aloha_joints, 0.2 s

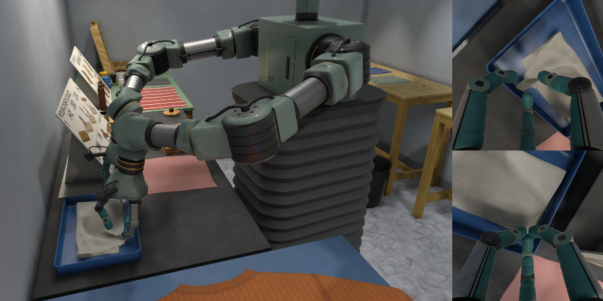R joints 84 16 -105 80 -128 78 -29, 591 -54 47, 22 2 -97, -21 -97 -7, 4, tips 0 -10 146, 9 5 147, -9 5 146. L joints 80 30 -94 85 -135 85 20, 605 154 66, 24 -2 -97, 94 -26 24, 36, tips 0 26 146, 23 -13 147, -23 -13 146. Torso joints 365. Base. Camera 653 943 607, -34 -84 -42, -92 38 -1
[1.392, 0.516, -1.636, 1.489, -2.356, 1.491, 0.341, 0.26, 0.000, 0.026, 0.146, 0.023, -0.013, 0.147, -0.023, -0.013, 0.146, 1.472, 0.274, -1.841, 1.404, -2.227, 1.368, -0.507, 0.03, 0.000, -0.010, 0.146, 0.009, 0.005, 0.147, -0.009, 0.005, 0.146, 0.365, 0.000, 0.000, 0.000]

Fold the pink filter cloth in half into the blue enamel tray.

[1.408, 0.520, -1.636, 1.502, -2.349, 1.507, 0.339, 0.26, 0.000, 0.027, 0.146, 0.023, -0.013, 0.147, -0.023, -0.013, 0.146, 1.488, 0.282, -1.820, 1.424, -2.218, 1.404, -0.522, 0.03, 0.000, -0.010, 0.147, 0.008, 0.005, 0.146, -0.009, 0.005, 0.146, 0.365, 0.000, 0.000, 0.000]
